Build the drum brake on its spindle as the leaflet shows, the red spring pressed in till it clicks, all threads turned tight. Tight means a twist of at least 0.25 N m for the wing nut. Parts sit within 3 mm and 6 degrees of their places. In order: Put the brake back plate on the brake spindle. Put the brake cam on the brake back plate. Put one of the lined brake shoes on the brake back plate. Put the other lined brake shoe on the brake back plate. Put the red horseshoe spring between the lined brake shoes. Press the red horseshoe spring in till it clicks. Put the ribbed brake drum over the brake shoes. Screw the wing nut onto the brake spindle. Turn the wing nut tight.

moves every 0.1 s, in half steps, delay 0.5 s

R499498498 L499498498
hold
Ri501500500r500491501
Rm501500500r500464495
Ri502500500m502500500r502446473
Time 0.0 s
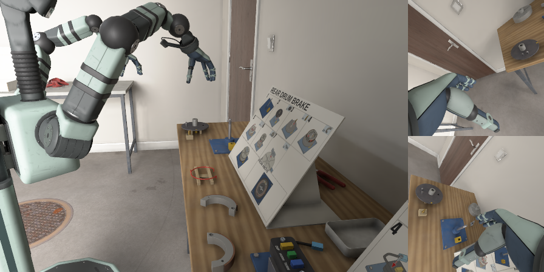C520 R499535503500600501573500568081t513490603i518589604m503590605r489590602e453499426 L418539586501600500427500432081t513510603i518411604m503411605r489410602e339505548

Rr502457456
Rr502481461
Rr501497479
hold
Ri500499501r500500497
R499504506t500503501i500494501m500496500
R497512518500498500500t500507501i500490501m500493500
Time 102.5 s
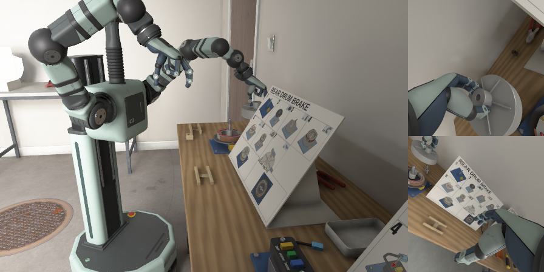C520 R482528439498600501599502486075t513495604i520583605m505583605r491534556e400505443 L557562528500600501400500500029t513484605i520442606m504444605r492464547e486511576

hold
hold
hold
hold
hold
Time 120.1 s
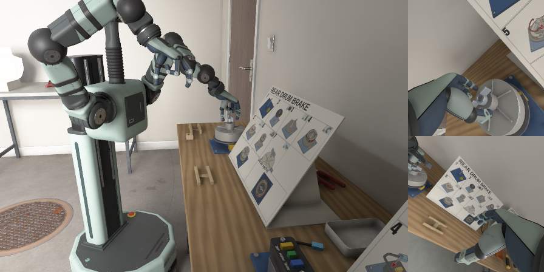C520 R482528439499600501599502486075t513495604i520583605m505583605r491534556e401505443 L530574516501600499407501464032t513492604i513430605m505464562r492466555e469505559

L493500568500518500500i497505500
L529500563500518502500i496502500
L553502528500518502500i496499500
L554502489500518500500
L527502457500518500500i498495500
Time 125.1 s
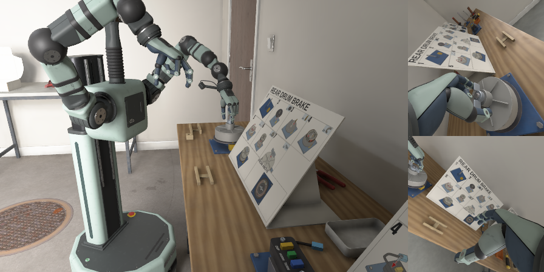C520 R482528439498600501599502486075t513495604i520583605m505583605r491534556e400505443 L528576519500600500455500589029t513488604i512430605m505464562r492466555e484508601

L502496499t500496500i501507499m500500499r500500499
L500498500500504498500t500489498i501512497m500500498r500500498
L498498500500518500500t501483496i502517495m500500497r500500497
L498500501500532500500t501485496i502516496m500500497
L497498503498538500500t500506501i500497501m500500502r500500502
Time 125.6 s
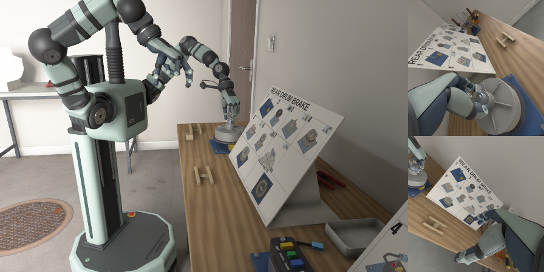C520 R482528439498600501599502486075t513495604i520583605m505583605r491534556e400505443 L529575517500600500457500590020t513483604i512437606m505464562r492466555e485508599

L495498503500540500500t500508502i500495502m500500502
L496500501500542502500t499509502i500495501
L496500499500542502500t499504501m500499501
L496500501500540502500t499500500
L496498501500540500500t500498499m500500501
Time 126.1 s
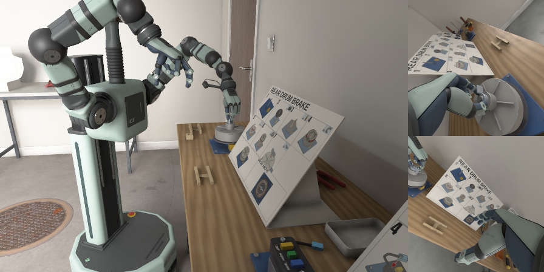C520 R482528439498600501599502486075t513495604i520583605m505583605r491534556e400505443 L530575517500600500471500596008t513475603i513445604m505464559r492466553e486509599

L494498500500542500500
L494498500500542500500
L494500500500538500500t499498500i502501501
L494498500500534500500t499495499i502506499
L494498500500534502500t499488498i502513497m500500498r500500498
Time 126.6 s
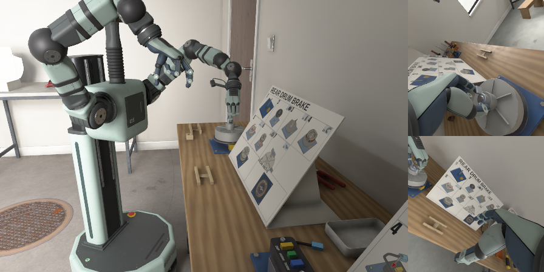C520 R482528439498600501599502486075t513495604i520583605m505583605r491534556e400505443 L530575517500600500506500600019t513482605i512439605m506463562r492466555e489513597

L494500500500532502500t499485497i503516496m500500497
L493498502500526500500t498489497i502512497r500500497
L493498504500518500500t497493498i502509498m500500497
L493498504500514500500t496496499i501506499r500500498
L493498504502512500500t496497500i501505500m500500497r500500498
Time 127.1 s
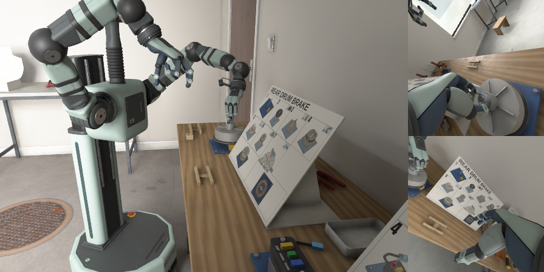C520 R482528439498600501599502486075t513495604i520583605m505583605r491534556e400505443 L530575517501600500538500593017t515482604i512440605m506464562r492466555e492515592

L497498503500498500500t495498500i501504500
Li501505499m500499499r500499499
Lt495496499i501506499
Li501506499m500500501
hold
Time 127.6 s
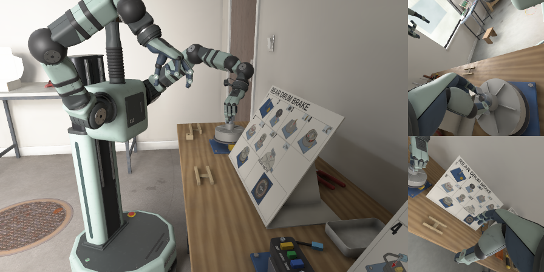C520 R482528439498600501599502486075t513495604i520583605m505583605r491534556e400505443 L530575516501600500553500585013t518478604i512441605m506464558r492466552e493517588

L497498503500504500500t496498499i501505499
L495498505500516500500t496498500i501504499m500500501r500500501
L494498507500528500500t496499500m500500502
L492500506501526502500t495501500i501502500r500500502
Li501502500m500500502
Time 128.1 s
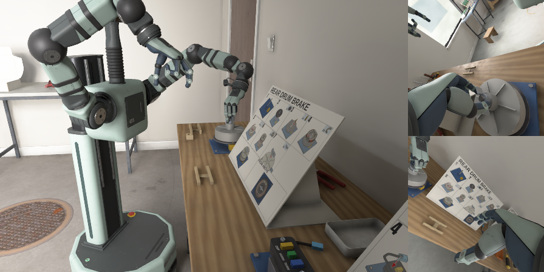C520 R482528439498600501599502486075t513495604i520583605m505583605r491534556e400505443 L530575517501600500551500586013t517478604i512441605m506463557r492465550e493517588

Lr500501502
hold
L492498506500502500500t494501500i501502500m500500501
L492498506500498500500t494504500i501499500r500500501
L492496506500494500500t494509501i501494500m499500502r500500501
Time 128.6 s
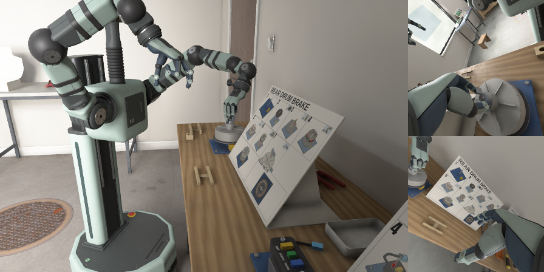C520 R482528439498600501599502486075t513495604i520583605m505583605r491534556e400505443 L530575517500600500561500579014t518478604i512440605m506464558r492465552e494519585

L492492508500486500500t495512501i501490500r500500502
L490486506500478500500t495512500i501490500m500500502
L490476506500472500500t497509499i502492499
L493466504500468500500t499503499
L497456512500470500500i501498500
L497446520500474500500t500499500i500501500
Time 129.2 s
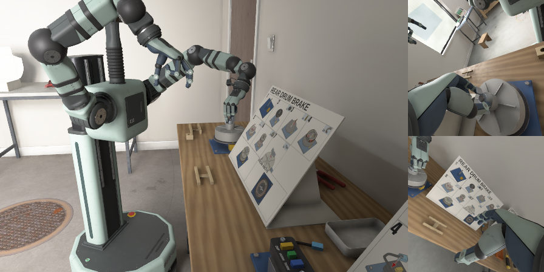C520 R482528439498600501599502486075t513495604i520583605m505583605r491534556e400505443 L530575517500600500559500581017t517481604i512439606m506464560r492466554e494518586

L493434535500482498500
L489426553500490498500
L487428561500496500500
L487436561
L490452547
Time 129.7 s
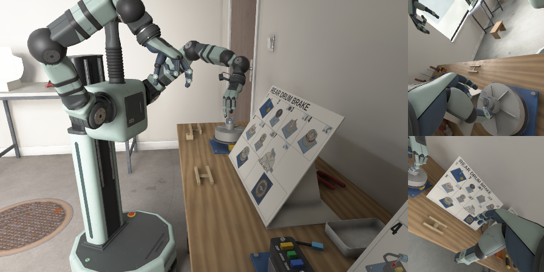C520 R482528439499600501599502486075t513495604i520583605m505583605r491534556e400505443 L529568518500600500538500593034t512492604i513427605m506464562r492466556e490513592

L494468531
L498484516
hold
L498498501
hold
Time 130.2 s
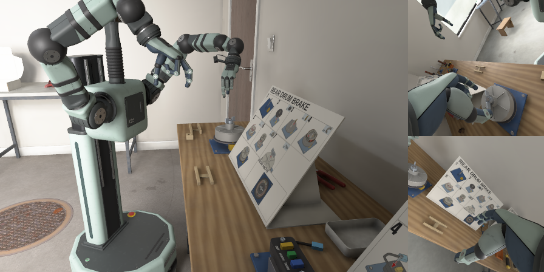C520 R482528439499600501599502486075t513495604i520583605m505583605r491534556e400505443 L526552529500600500529500596033t512492604i513429605m506464562r492466556e481506603

hold
hold
hold
hold
hold
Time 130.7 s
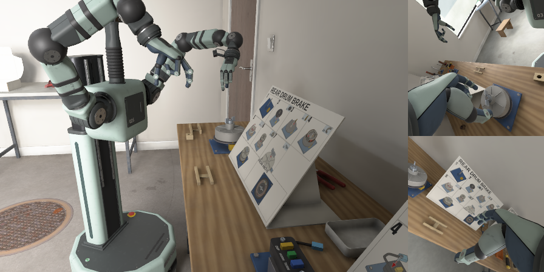C520 R482528439498600501599502486075t513495604i520583605m505583605r491534556e401505443 L526546535500600500529500596033t512492604i513429605m506464562r492466556e479505605

hold
hold
hold
hold
hold
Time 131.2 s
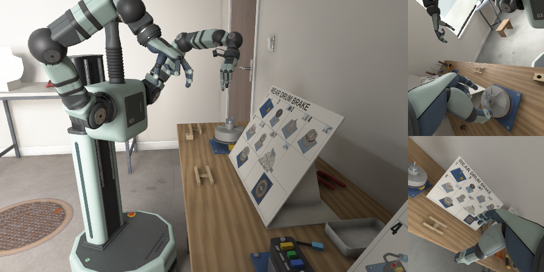C520 R482528439498600501599502486075t513495604i520583605m505583605r491534556e401505443 L526546535500600500529500596033t512492604i513429605m506464562r492466556e479505605

done
